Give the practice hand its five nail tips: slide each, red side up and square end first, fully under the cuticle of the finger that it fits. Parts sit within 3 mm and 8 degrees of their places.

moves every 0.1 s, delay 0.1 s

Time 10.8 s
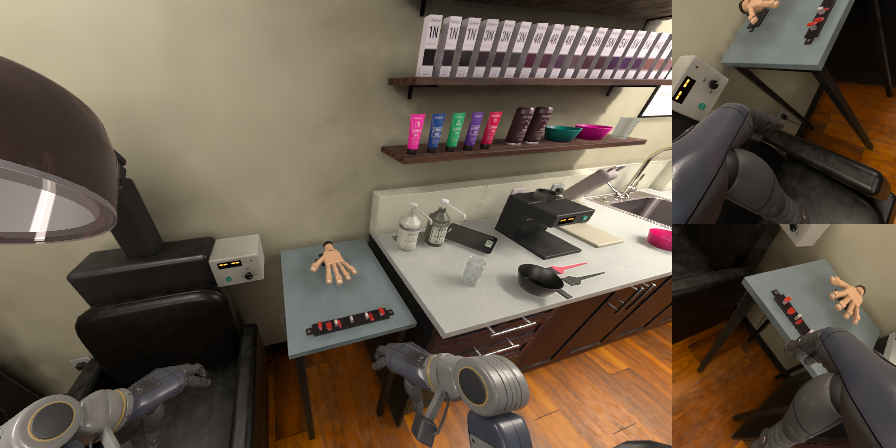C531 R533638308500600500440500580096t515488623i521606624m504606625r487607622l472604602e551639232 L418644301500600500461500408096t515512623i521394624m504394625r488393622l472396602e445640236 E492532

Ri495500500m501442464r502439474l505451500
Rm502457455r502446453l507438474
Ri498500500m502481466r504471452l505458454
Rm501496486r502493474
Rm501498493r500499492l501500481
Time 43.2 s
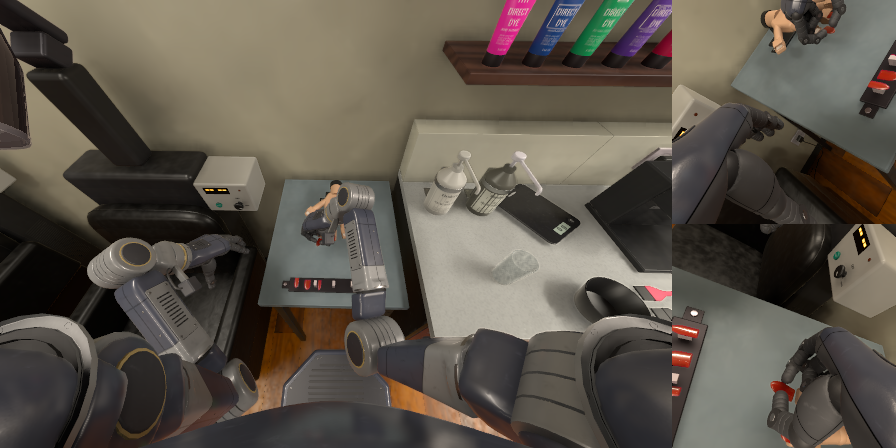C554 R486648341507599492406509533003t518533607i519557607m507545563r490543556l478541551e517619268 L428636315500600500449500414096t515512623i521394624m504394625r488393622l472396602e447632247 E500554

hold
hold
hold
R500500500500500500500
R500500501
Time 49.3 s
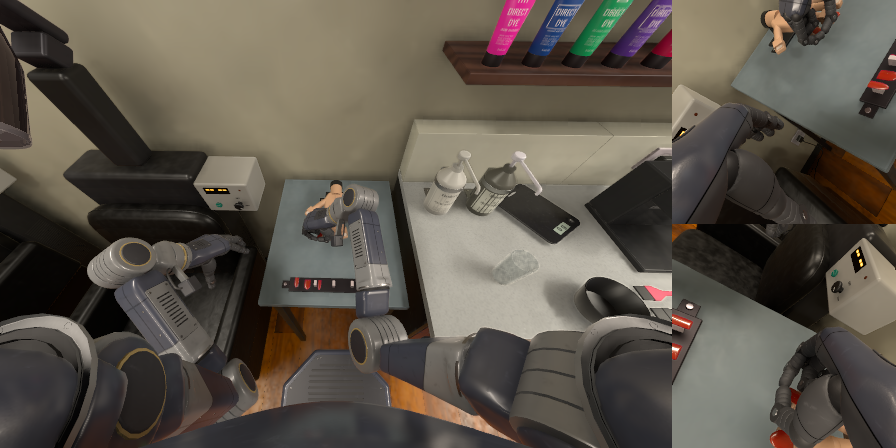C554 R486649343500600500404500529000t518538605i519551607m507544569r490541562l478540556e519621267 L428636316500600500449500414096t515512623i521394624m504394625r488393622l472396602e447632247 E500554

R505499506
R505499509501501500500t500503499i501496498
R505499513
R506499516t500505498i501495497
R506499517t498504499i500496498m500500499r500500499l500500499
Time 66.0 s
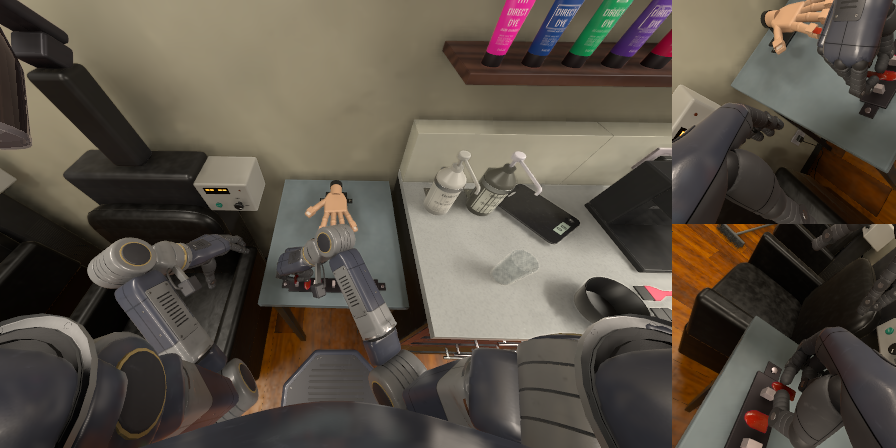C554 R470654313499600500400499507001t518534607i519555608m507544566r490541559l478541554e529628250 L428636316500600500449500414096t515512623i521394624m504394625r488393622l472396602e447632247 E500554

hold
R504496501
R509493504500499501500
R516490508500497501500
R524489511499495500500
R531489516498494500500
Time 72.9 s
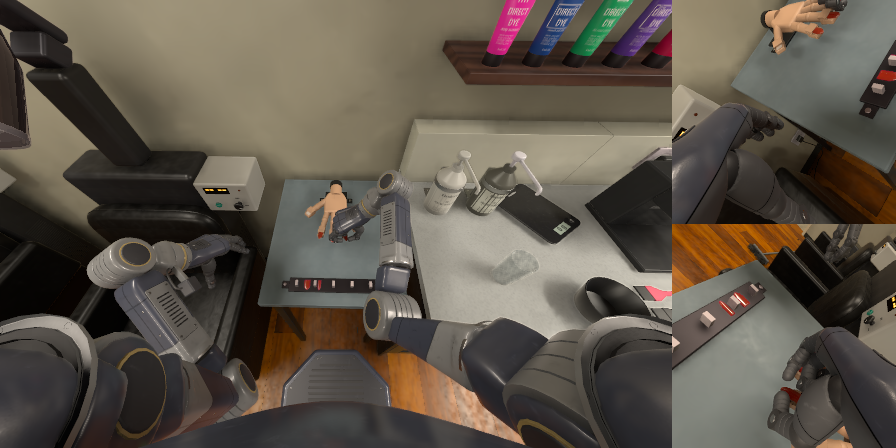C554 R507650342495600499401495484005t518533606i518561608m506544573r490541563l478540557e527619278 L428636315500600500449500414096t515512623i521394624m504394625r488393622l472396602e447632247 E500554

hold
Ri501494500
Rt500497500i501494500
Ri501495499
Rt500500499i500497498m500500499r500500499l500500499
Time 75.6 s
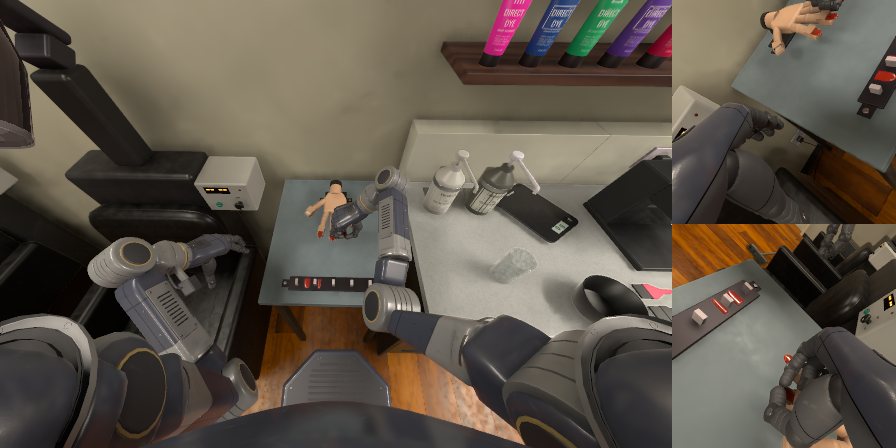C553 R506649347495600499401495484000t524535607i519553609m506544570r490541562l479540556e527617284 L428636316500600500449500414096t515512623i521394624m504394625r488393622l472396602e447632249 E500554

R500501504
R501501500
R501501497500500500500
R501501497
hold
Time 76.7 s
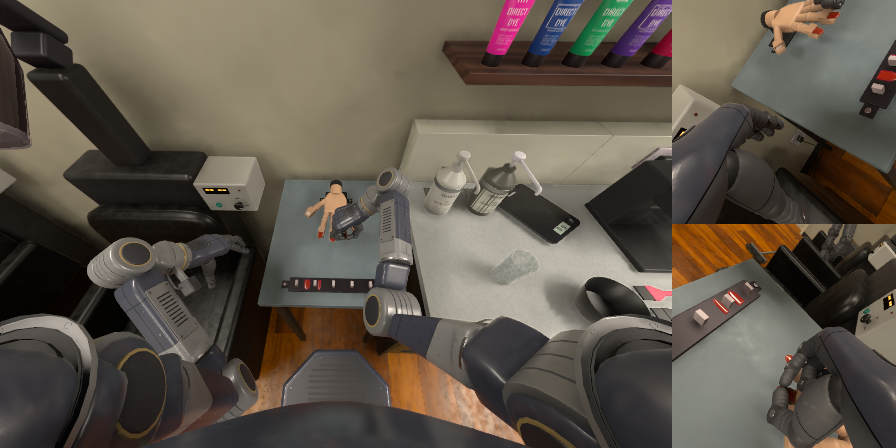C554 R506649344495600499401495485000t520536607i519554609m506544570r490541562l479540556e527618280 L428636316500600500449500414096t515512623i521394624m504394625r488393622l472396602e447632247 E500554

Ri501496497
Rt500502499i501498499 L498498499
R500501499t500499500i500501500 L495495499
R500501497t500498500i500502500 L490490498500501500500
R501501495t500496501i499504500 L485487498
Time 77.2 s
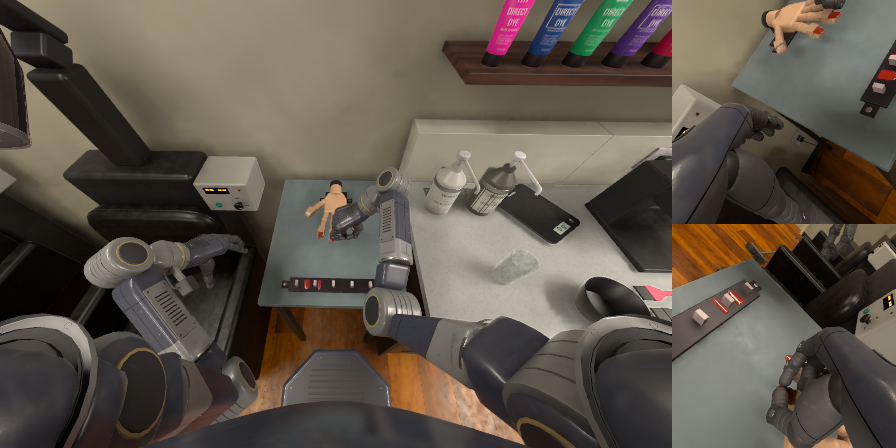C554 R506649344495600500401495485000t520535606i519554609m506544570r490541562l479540556e527618280 L427635315500600500449500414096t515512623i521394624m504394625r488393622l472396602e446632250 E500554

R501499493500501500500t500495501i499504500 L485486499
R501497492500502500500t499492500i499511499m500500501r500500501l500500501 L488488499500501500500e484498511
R501496492500502500500t497486501i498518499m500500502r500500502l500500502 L489489499e477498501
R499495488500507500500t497490500m500500502 L490490498e475498496
R496493483501514500500t498494500m500500503r500500502l500500502 L492492498e479498496
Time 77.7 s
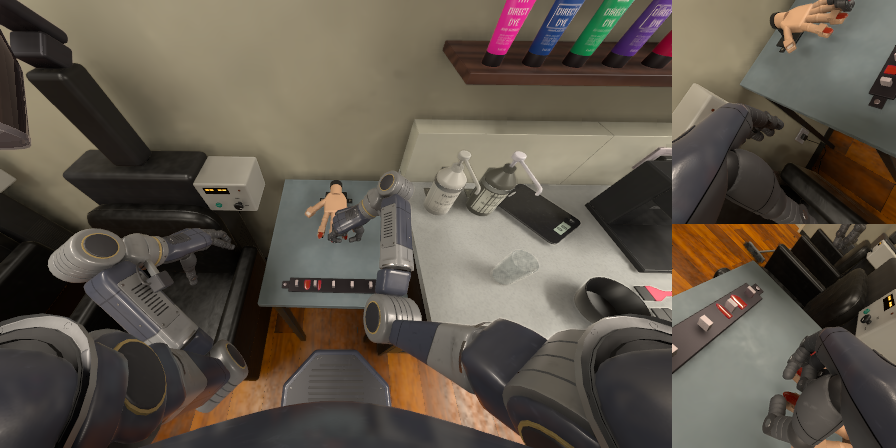C554 R506648340495600500401495488020t518522608i517570608m506543572r490541564l478540558e527621274 L419628315500600500447500415096t515512623i521394624m504394625r488393622l472396602e436631255 E500554

R492494479502521500500t499499499 L494495498e486498498
R487497477502528499500
R483500477501533499500t499500499r500499501l501499501
R481502477501534499500
R480504478502534499500i500499500
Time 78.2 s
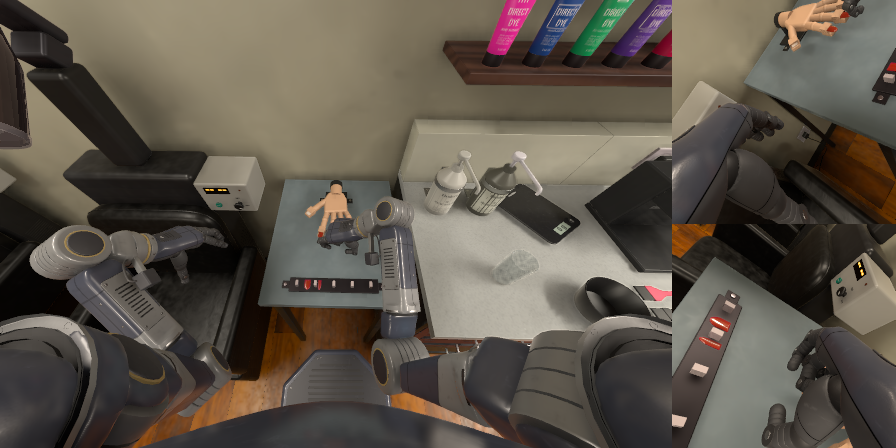C554 R500647331497600504405496530025t517520607i516575608m506543574r490541565l478539559e532628256 L417627315500600500447500415096t515512623i521394624m504394625r488393622l472396602e433630254 E500554

R479505479502535498500
R478506480501535498500
R477508481501535499500
R478510481501535499500
R479511482501535498500
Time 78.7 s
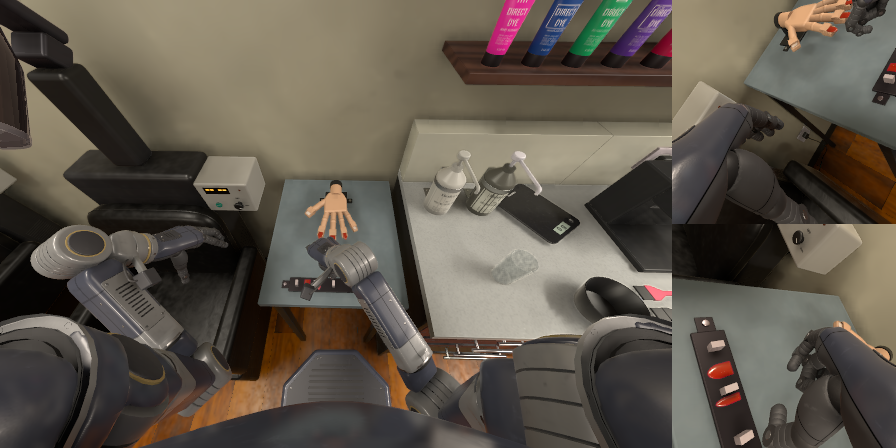C554 R487651319505600506448498585024t516520606i516574608m506543574r490540566l479539560e547632242 L417627315500600500447500415096t515512623i521394624m504394625r488393622l472396602e433630254 E500554

R481512484501533498500
R484513487500530499500e472496498
R489511491500524499500
R494509494500517499500
R498505497500510499500
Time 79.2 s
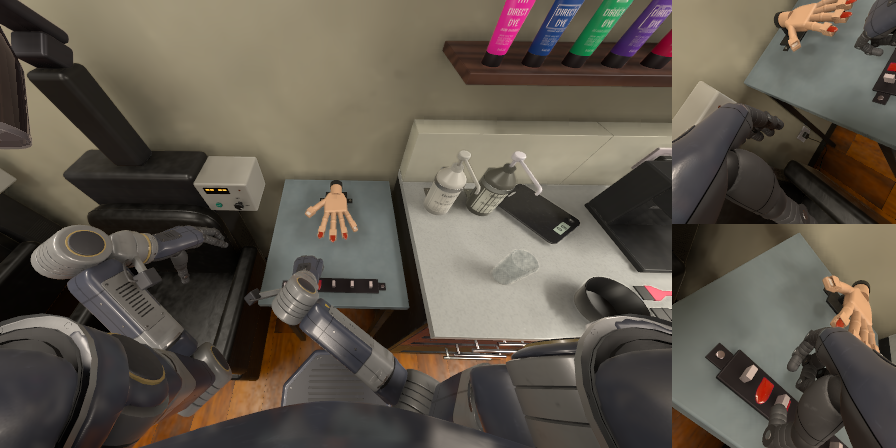C554 R479657312511599502498498600024t516520606i516574608m506543574r490540566l479539560e535630242 L417627315500600500447500415096t515512623i521394624m504394625r488393622l472396602e433630254 E500554

R500502498
hold
hold
hold
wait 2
L502499499
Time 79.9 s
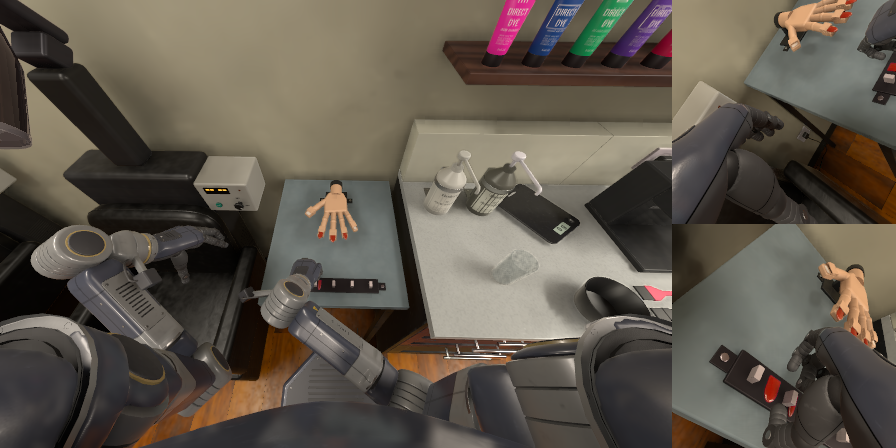C554 R478658312512599501504498600024t516520606i516574608m506543574r490540566l479539560e534630242 L417627315500600500447500415096t515512623i521394624m504394625r488393622l472396602e433630254 E500554

hold
hold
hold
R502503499
R502507499
R503511498
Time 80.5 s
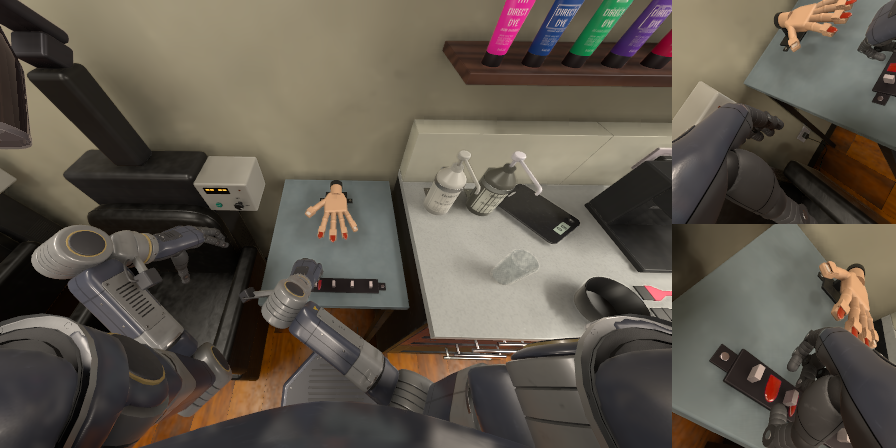C554 R478659312512599501504498600024t516520606i516574608m506543574r490540566l479539560e535630242 L418627315500600500447500415096t515512623i521394624m504394625r488393622l472396602e433630254 E500554

R503512497
R502509495
R500504493
R500501491
R501500490
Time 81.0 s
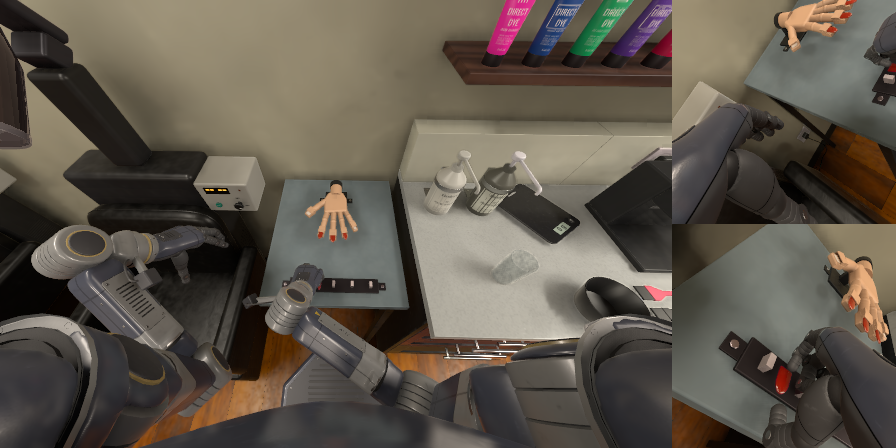C554 R479664309512599501504498600024t516520606i516574608m506543574r490540566l479539560e538631241 L417627315500600500447500415096t515512623i521394624m504394625r488393622l472396602e433630254 E500554

R501499490
R501499492
R501496495
R501493498500499501500
R500490500500493501500
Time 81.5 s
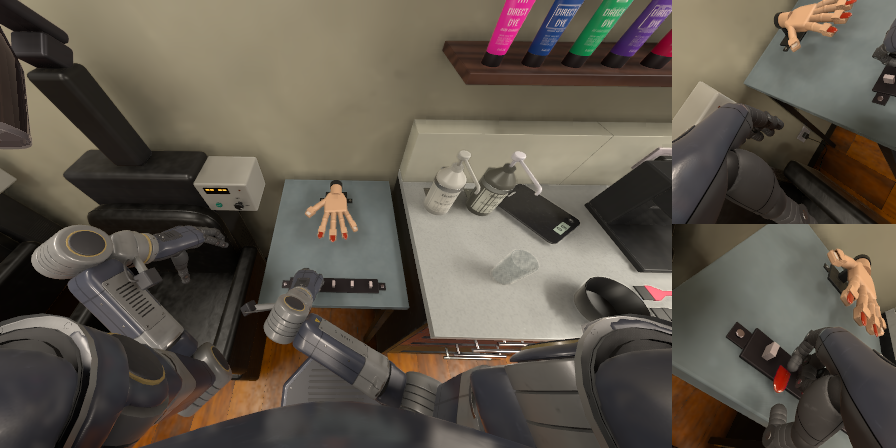C554 R479663306511599502504498600024t516520606i516574608m506543574r490540566l479539560e539631241 L417627315500600500447500415096t515512623i521394624m504394625r488393622l472396602e433630254 E500554

R501489501500486501500
R501492501499477502500
R501495500499469502500
R501497500499466502500
R501498500499465503500
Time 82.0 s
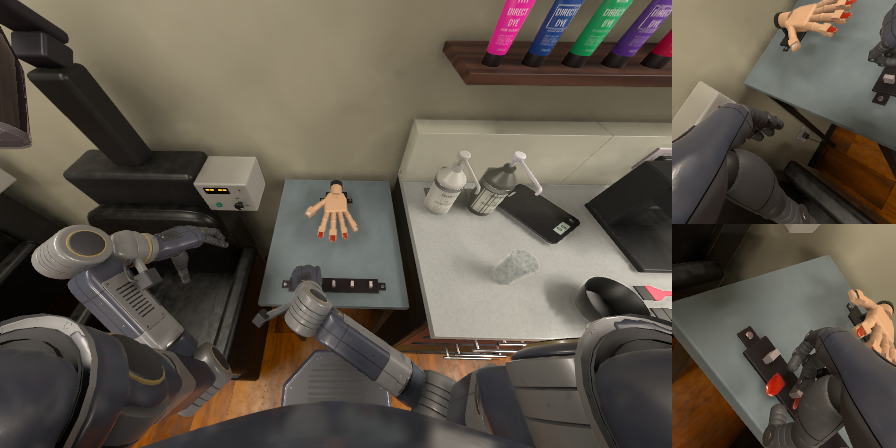C554 R478659307507600504458499591024t516520606i516574608m506543574r490540566l479539560e550632242 L417627315500600500447500415096t515512623i521394624m504394625r488393622l472396602e433630254 E500554

R501498501499464503500
R501498501498464502500
R501499501498465501500
R500500501498465501500
R500500500498465501500
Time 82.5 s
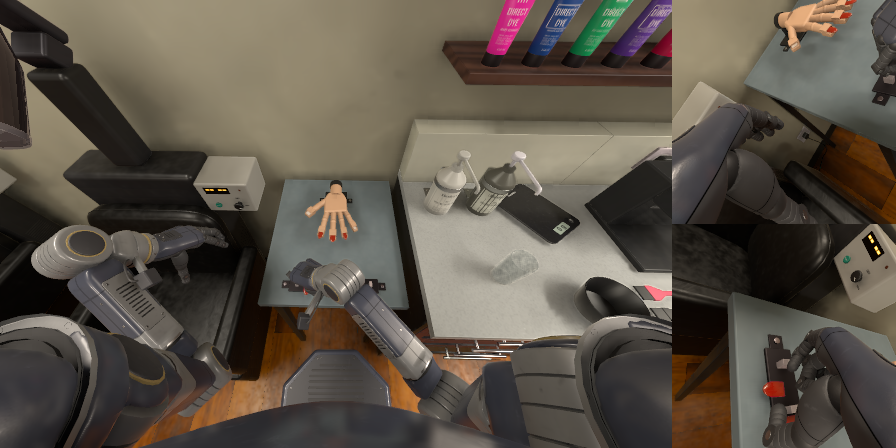C554 R478658308502600503414500552024t516520606i516574608m506543574r490540566l479539560e552632241 L417627315500600500447500415096t515512623i521394624m504394625r488393622l472396602e433630254 E500554

R499499500498466502500
R500499500498474501500
R500499500499482501500
R501499500500491500500
R501499499500497500500
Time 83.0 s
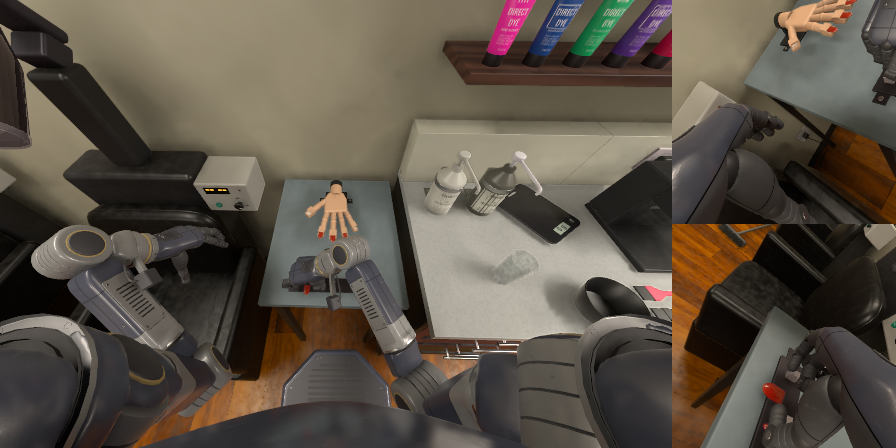C554 R478658308498600500400498506024t516520606i516574608m506543574r490540566l479539560e540631246 L417627315500600500447500415096t515512623i521394624m504394625r488393622l472396602e433630254 E500554

hold
hold
R501501499t500503500i500496500
R500502499t501504500i501495500
R500504499500501500500i501495500
R500505499t501503500i501495500
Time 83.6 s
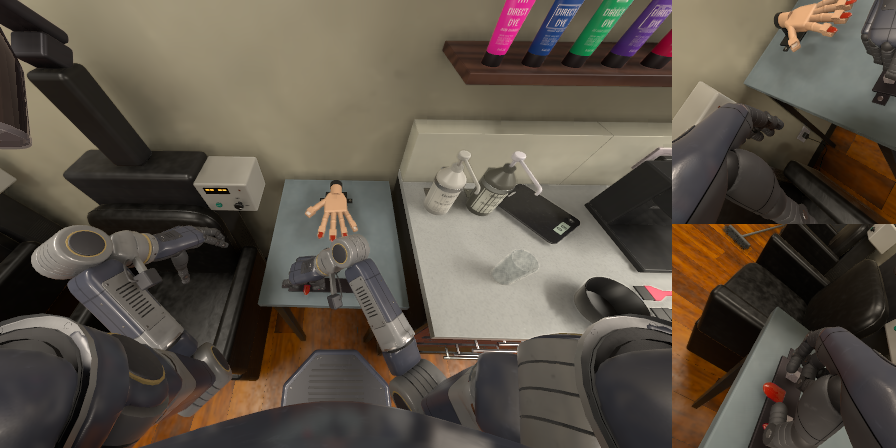C554 R478659308499600500400499505021t517522606i517571608m506543574r490540566l479539560e539631246 L417627315500600500447500415096t515512623i521394624m504394625r488393622l472396602e433630254 E500554

R500507499t500503500i500497500
R500508499
R501509499500500499500t500503500
R501509499t500500499i500497499
R500506500t500501500i500499500
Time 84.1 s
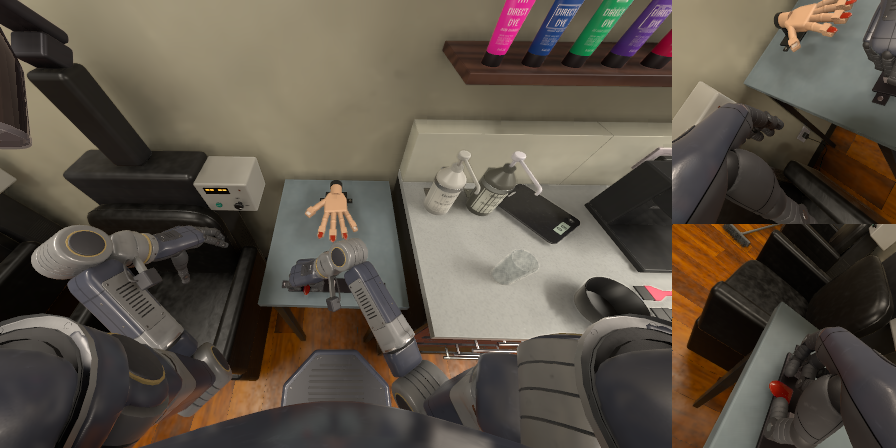C554 R477663308500600500400500506014t517526606i517567608m506543574r490540566l479539560e540631246 L417627315500600500447500415096t515512623i521394624m504394625r488393622l472396602e433630254 E500554

R501503500i500497499
R501503499i500501501
Ri500501500
hold
hold
Rt500505500i500495500
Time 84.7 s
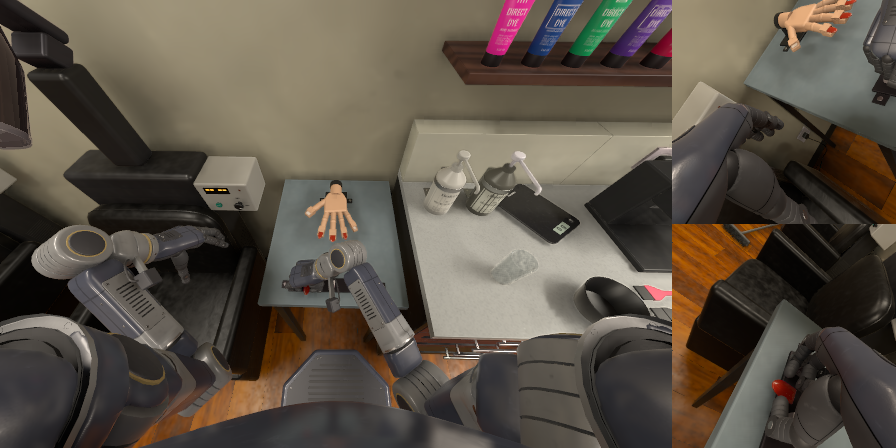C554 R477664308499600500400499506012t517527606i518566607m506543574r490540566l479539560e540631246 L417627315500600500447500415096t515512623i521394624m504394625r488393622l472396602e433630254 E500554

hold
hold
Ri501495500
Rt501501500i501495500
Rt500499499i500499499
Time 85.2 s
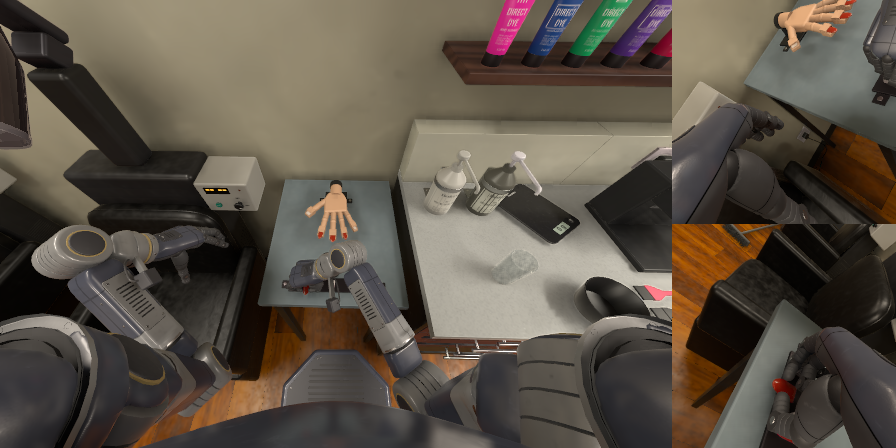C554 R477664309499600500400499506006t517531607i518560608m506543574r490540566l479539560e541631246 L417627315500600500447500415096t515512623i521394624m504394625r488393622l472396602e433630254 E500554

Rt500502498i500497498m500500498r500501498l500501498
Rt500504498m500500497r500500497l501500497
R502502499t501505498i501495498m500500497r500500497l501500497
R503501499i501494498m500500497r500500497l501500497
R503498499m500500497r500500497
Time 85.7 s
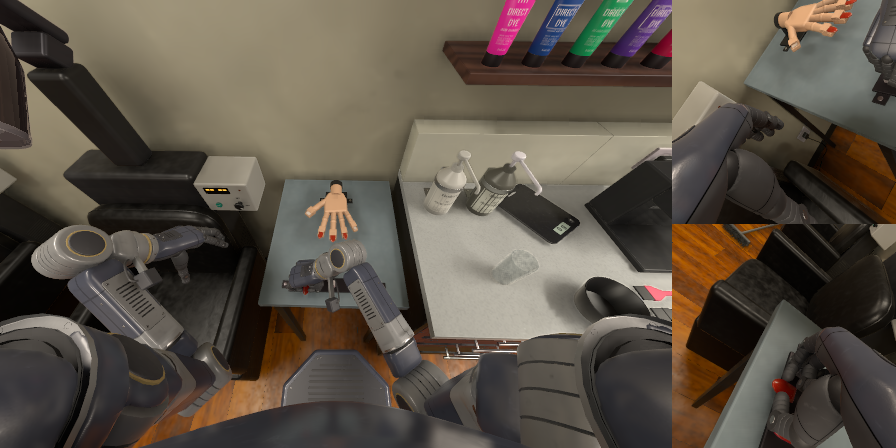C554 R477664308499600500400499506006t518532606i518561608m506544572r490540563l479539557e541631246 L417627315500600500447500415096t515512623i521394624m504394625r488393622l472396602e433630254 E500554

R502494499m500500497r500500497l500500498
R501490499m500500497r500500497l500500498
R501488499 L501499499
R501489499m500500497r500501497l500501498
R500492499
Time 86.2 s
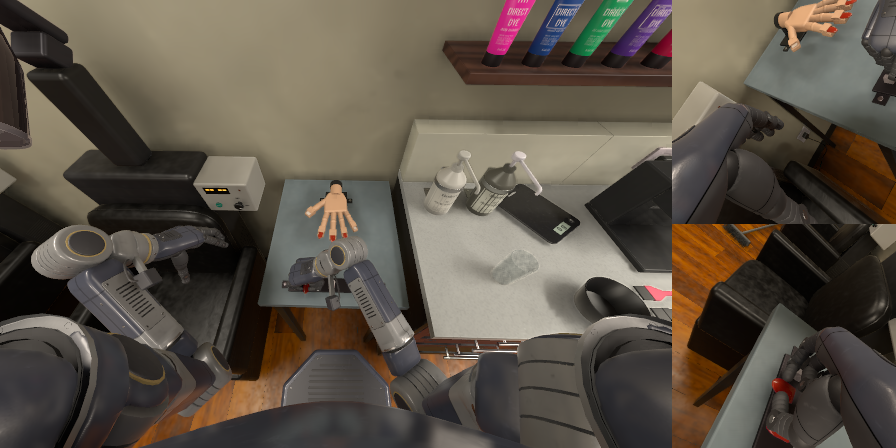C554 R477660308500600500400500506006t518532607i518560608m506544567r490540559l479539553e540631246 L417627315500600500447500415096t515512623i521394624m504394625r488393622l472396602e433630254 E500554

R500495499t499505498i501494497m500500497l500501498
hold
R501499499m500501498r500501499l500501499
hold
hold
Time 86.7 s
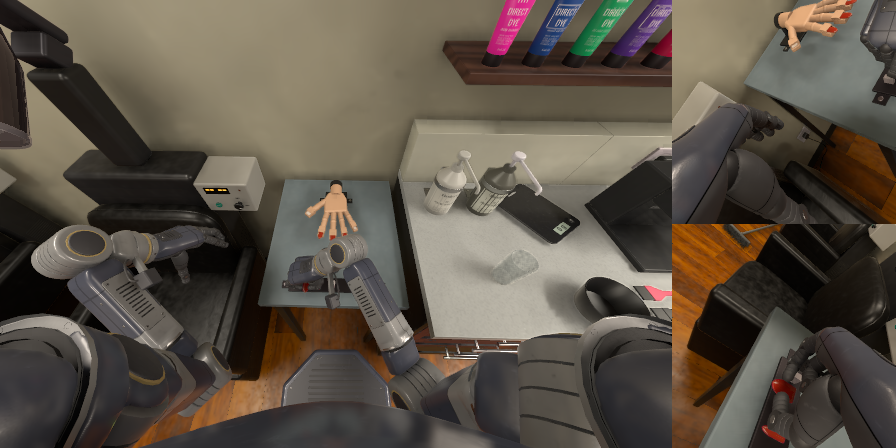C554 R477658308500600500400500506006t517532607i518560608m506545563r490542556l478541551e539631247 L417627315500600500447500415096t515512623i521394624m504394625r488393622l472396602e433630254 E500554

R500496504500502501500r499502499l500501500
R499491511500505501500
R497487522499509500500
R494485532499513500500e471492515
R492485540499516500500
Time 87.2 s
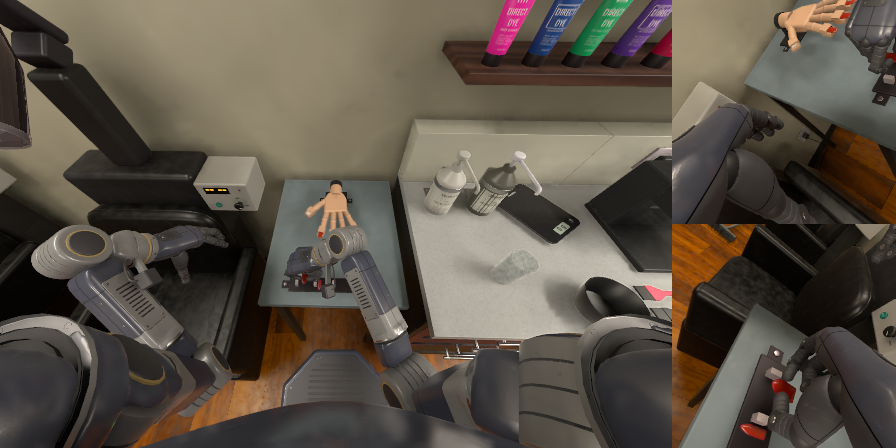C554 R476654316499600499401499516006t517532607i518560608m506545563r490543556l478542551e534630249 L417627315500600500447500415096t515512623i521394624m504394625r488393622l472396602e433630254 E500554

R492487546499517500500
R493488549499517501500
R494490549499517501500
R495493550500517501500
R496495550500517500500e480479527
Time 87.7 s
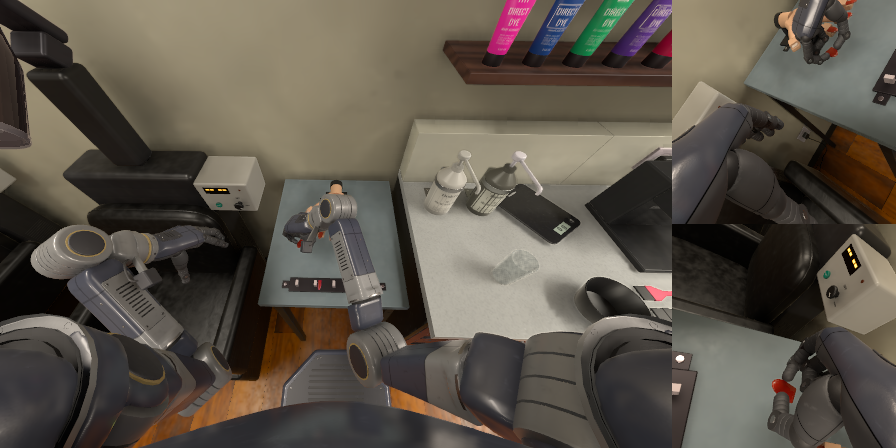C554 R472648342497600496411500546006t517532607i518560608m506545563r490543556l478542551e519622263 L418627315500600500447500415096t515512623i521394624m504394625r488393622l472396602e433630254 E500554

R499497546500516500500e484479525
R502499540500514501500e490483523
R504501529500511501500
R504501517500507501500
R503500507501503500500
